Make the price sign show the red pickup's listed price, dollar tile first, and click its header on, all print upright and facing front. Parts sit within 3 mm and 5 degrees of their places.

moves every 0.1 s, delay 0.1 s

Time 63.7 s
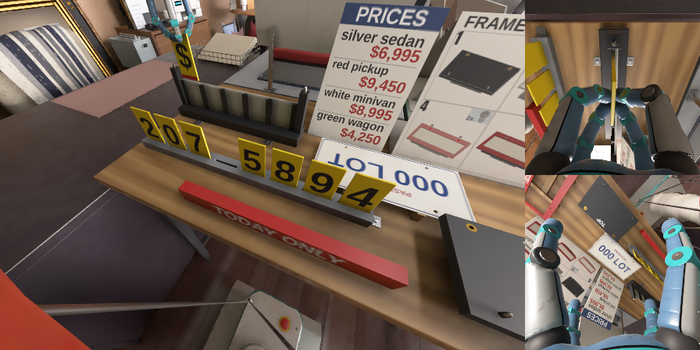C550 R598454262500600499408500539126t500427623i572500623m500572623r428500623e629414198 L453525386500600500463500593006t500510620i508500620m500491619r491500619e417486325 E524550

Li490499494r511499493
L500499500i490499494r511499493
L500501501502498500500i490499494r511499493
L500504501502497500500i490499494m499511493r511499493
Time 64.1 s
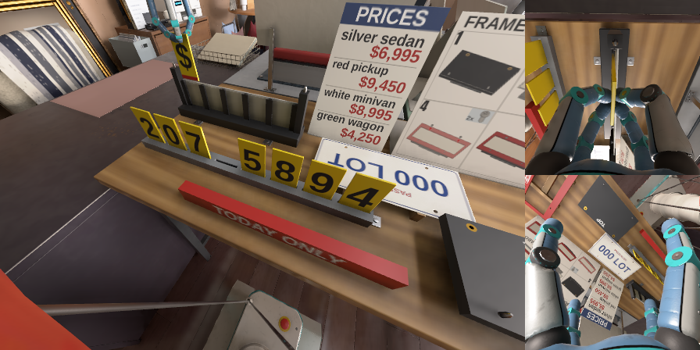C550 R598454262500600499408500539126t500427623i572500623m500572623r428500623e629414198 L453525387500600500463500593006t500510620i508500620m500491619r491500619e417486325 E524550

L499505500i490499494r511499493
L500505499i490499493r511499493
L500506499501500500500i490499493m499511493r511499493
L500509499i490499494m499511493r511499493
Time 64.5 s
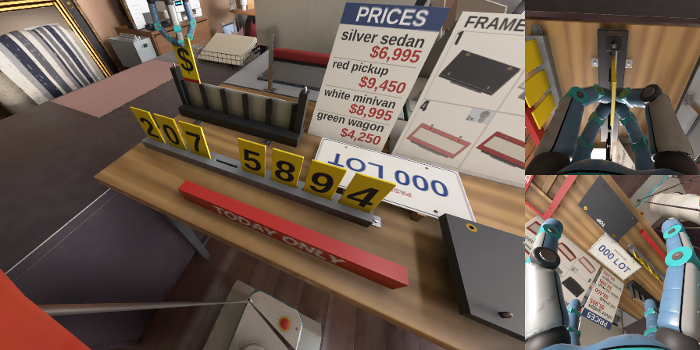C550 R598454262500600499408500539126t500427623i572500623m500572623r428500623e629414198 L453528387500600502461499592006t500510620i508500619m500491619r491500619e416488324 E524550

L499515499i490499494m499511493r511499493
L499520499i490499494m499511493r511499493
L499523499i490499494m499511493r511499493
L500523500i490499494m499511493r511499493
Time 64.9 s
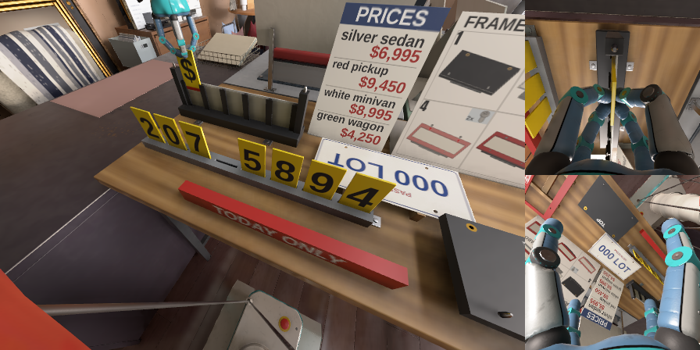C550 R598454262500600499408500539126t500427623i572500623m500572623r428500623e629414198 L453536387500600502461498592006t500510620i508500619m500491619r491500619e417491323 E524550

L500521499i490499494m499511493r511499493
L500516499i490499494m499511493r511499493
L500511499i490499494m499511493r511499493
L499506499i490499494m499511493r511499493
